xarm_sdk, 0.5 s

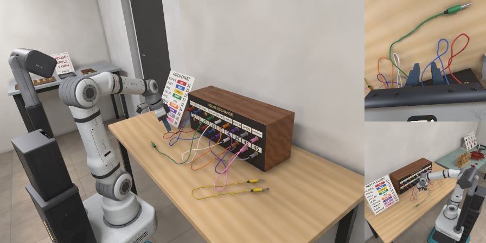R 423 47 141, 23 -16 -96, 56 83 -1, 24. Base. Camera -279 -789 682, 63 65 -43, 68 -72 -11
arm.set_servo_cartesian([422.9, 47.2, 141.0, -179.5, 16.3, 146.0])
arm.set_gripper_position(183)
base.move(0.0, 0.0, 0.0)

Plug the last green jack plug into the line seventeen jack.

arm.set_servo_cartesian([432.6, 64.7, 143.3, -179.9, 18.7, 167.3])
base.move(0.1, 0.0, 0.0)
